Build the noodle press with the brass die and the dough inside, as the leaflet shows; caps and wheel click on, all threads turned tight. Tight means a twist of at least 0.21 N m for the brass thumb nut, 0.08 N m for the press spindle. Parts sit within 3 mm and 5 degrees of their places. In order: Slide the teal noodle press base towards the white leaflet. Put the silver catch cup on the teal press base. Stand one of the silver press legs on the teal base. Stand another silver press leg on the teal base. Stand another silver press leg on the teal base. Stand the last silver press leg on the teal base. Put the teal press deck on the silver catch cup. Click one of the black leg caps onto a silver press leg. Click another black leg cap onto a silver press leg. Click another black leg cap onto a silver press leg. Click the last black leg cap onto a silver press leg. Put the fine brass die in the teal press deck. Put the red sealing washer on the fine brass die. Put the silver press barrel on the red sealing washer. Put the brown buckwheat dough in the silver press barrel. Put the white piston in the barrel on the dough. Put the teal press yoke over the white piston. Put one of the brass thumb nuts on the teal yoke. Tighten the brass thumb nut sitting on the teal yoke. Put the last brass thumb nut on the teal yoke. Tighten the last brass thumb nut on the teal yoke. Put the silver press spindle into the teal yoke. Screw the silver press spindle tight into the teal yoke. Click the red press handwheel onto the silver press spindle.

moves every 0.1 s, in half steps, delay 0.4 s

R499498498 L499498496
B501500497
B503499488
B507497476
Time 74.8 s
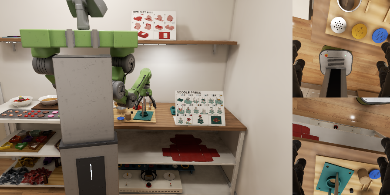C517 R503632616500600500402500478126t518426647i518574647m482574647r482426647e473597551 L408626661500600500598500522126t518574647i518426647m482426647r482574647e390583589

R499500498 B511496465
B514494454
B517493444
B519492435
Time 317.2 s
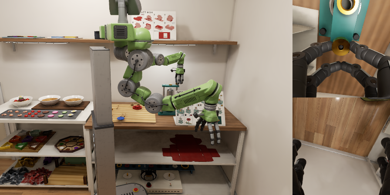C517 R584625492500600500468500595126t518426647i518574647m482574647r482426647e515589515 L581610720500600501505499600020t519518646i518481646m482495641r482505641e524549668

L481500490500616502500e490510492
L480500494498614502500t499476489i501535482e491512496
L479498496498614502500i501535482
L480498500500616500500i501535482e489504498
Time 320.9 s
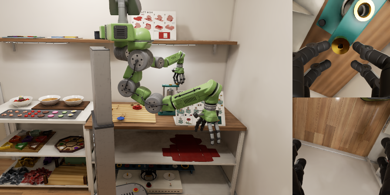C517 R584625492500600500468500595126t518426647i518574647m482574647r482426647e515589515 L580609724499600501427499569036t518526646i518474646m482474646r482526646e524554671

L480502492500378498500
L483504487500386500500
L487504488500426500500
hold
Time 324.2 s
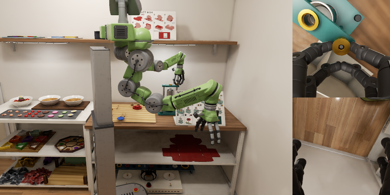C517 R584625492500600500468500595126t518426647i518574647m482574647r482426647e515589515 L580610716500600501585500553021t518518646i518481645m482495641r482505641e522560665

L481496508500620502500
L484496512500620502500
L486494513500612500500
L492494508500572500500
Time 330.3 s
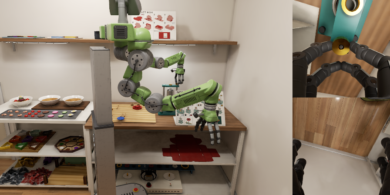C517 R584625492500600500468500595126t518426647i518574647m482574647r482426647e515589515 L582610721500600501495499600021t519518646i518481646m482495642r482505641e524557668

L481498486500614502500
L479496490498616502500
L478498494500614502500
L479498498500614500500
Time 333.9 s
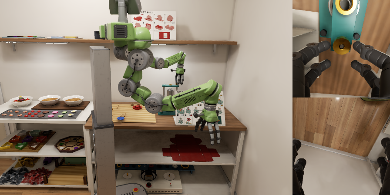C517 R584625492500600500468500595126t518426647i518574647m482574647r482426647e515589515 L581609721499600500470499595036t519526646i518474647m482474647r482526647e524554670

L480498502500384500500
L479498498500384500500
L478498494502384498500
L479498490502384498500
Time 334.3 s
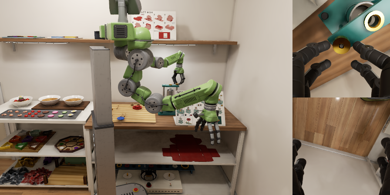C517 R584625492500600500468500595126t518426647i518574647m482574647r482426647e515589515 L579609724500600501413499550036t519526646i518474647m482474647r482526647e523555671

L481502486500382500500
L485502487500390500500
L492502490500430500500
hold
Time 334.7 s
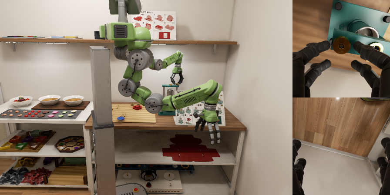C517 R584625492500600500468500595126t518426647i518574647m482574647r482426647e516589515 L576609724500600501405500469036t519526646i518474647m482474647r482526647e521559671

hold
Lr500503501
Lt500498500i500503500m500503500r500499501
Lt500492500i500509500m500509500r500493501
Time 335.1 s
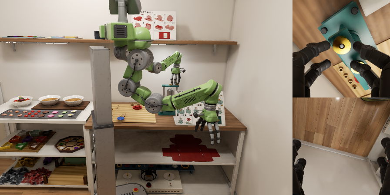C517 R584625492500600500468500595126t518426647i518574647m482574647r482426647e516589515 L573610722499600501450501413036t519526646i518474647m482474647r482524646e519565669

Lt500489500i500511500m500512500r500490500
Lt500497499i500505498m500506498r500495498
L498498498500508500500t500491496i500516494m500515494r500485494
L501500504500548500500t500482491i500528486m500524487r500476487
L506498509500590500500t500477489i500534482m500528484r500471484
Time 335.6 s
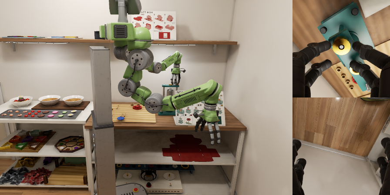C517 R584625492500600500468500595126t518426647i518574647m482574647r482426647e516589515 L573610722499600501450500413027t519522646i518478647m482479647r482521647e519564669

L510496508500614500500i500533483m500519489r500480489
L513496505500618500500t499477490i500534483m500519490r500481490
L515496501500618500500
L516496497500616500500r500481490
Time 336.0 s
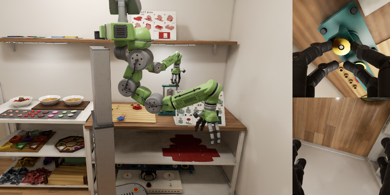C517 R584625492500600500468500595126t518426647i518574647m482574647r482426647e516589515 L574610723499600501432500427021t519519645i518481646m482494641r482506641e520562670

L515496495500616500500e513478501
L514496491500618500500e512484499
L512496487500618500500e511490495
L509496484500618500500e509494494
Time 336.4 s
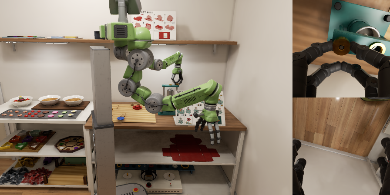C517 R584625492500600500468500595126t518426647i518574647m482574647r482426647e515589515 L577610725499600501400499502020t518518645i518481646m482495641r482505641e522557671

L506496482500616502500e507500492
L502496481500616502500
L500496480500618500500
L495496479500618500500
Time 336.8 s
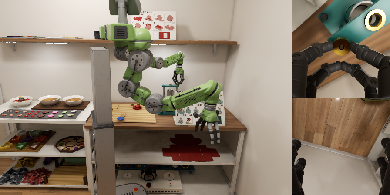C517 R584625492500600500468500595126t518426647i518574647m482574647r482426647e516589515 L580610723500600501435499576020t518518645i518482646m482495641r482505641e524555670

L491496479500616500500
L488498482500616502500
L484498483500618502500
L482496485498618502500
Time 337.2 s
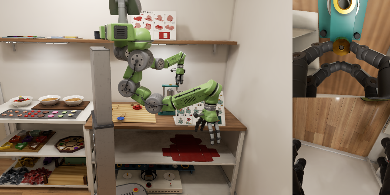C517 R584625492500600500468500595126t518426647i518574647m482574647r482426647e516589515 L581610720500600501514499599020t518518645i518482646m482495641r482505641e524559668

L481496490498618502500
L478498494500618502500
L479496496500618500500
L480496500498618500500
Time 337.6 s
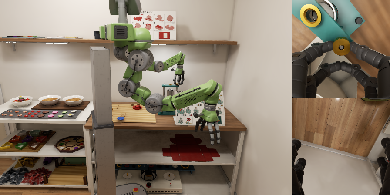C517 R584625492500600500468500595126t518426647i518574647m482574647r482426647e516589515 L579610716500600501583499555020t518519646i518482646m482495641r482505641e522562666

L480498504498616502500
L481498508500616502500
L484498512500618500500
L488498511500610500500
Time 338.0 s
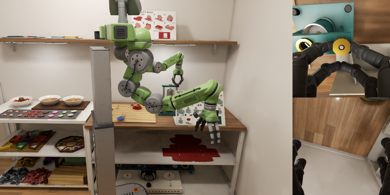C517 R584625492500600500468500595126t518426647i518574647m482574647r482426647e516589515 L576610716500600501599500484020t518518646i518482646m482495641r482505641e519563665

L492496508500570500500
hold
hold
L497496497502500500500
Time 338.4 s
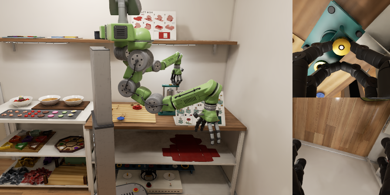C517 R584625492500600500468500595126t518426647i518574647m482574647r482426647e516589515 L573611718499600500554501416020t518518645i518482646m482495641r482505641e517560665

Li499534482m500520489
L497496497500500500500
hold
Li499534482
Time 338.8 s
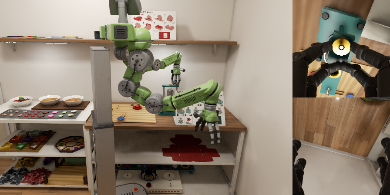C517 R584625492500600500468500595126t518426647i518574647m482574647r482426647e516589515 L573611719500600500525500403020t518518646i518482646m482495641r482505641e517558666

Lt500482493i499527488m500515492r500485492
L495494497t500494498i500510497m500505498r500495498
L497490497500492500500t500501500i500499500m500499500r500501500
L500492490502452500500t500501500m500499500r500501500
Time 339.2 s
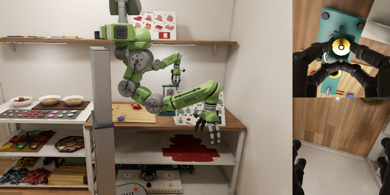C517 R584625492500600500468500595126t518426647i518574647m482574647r482426647e516589515 L573610719499600500525501403020t518518645i518482646m482495642r482505641e517558666

L503494485502408498500t500501500i500499500m500499500r500501500
L506496482500386498500t500501500i500498500m500498500r500502500
L511498485500380500500t500505500i500495500m500492501r500508501
L516498490500380500500t500507500m500486503r500514503
L517500494502380500500t500505500m500486503r500514503
